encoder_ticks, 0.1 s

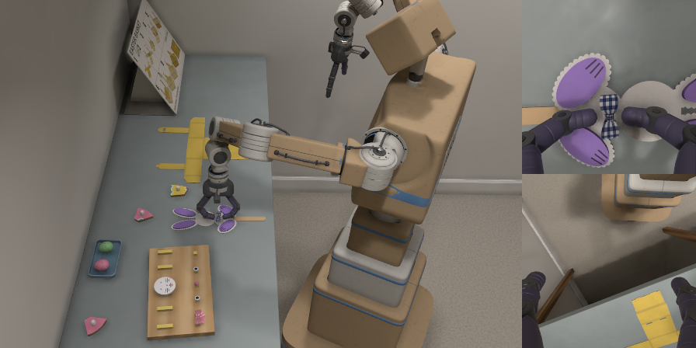R joints 142 29 -105 126 -71 41 99, 288 -193 265, 0 0 -100, 0 100 0, 126, tips 0 -74 146, 0 74 147. L joints 96 16 -127 65 -71 16 -13, 453 304 2, -10 18 -98, 88 47 0, 22, tips 0 20 130, 0 -19 130. Torso joints 469. Base. Camera -147 1374 1327, 29 -67 -68, -90 -43 4
3665,2373,855,3483,1239,2518,3172,126,0,-74,146,0,74,147,3144,2225,606,2783,1242,2235,1905,22,0,20,130,0,-19,130,469,0,0,2048

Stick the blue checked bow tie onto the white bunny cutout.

3665,2373,855,3483,1239,2518,3172,126,0,-74,146,0,74,147,3145,2221,602,2768,1241,2243,1896,18,0,16,129,0,-16,129,469,0,0,2048
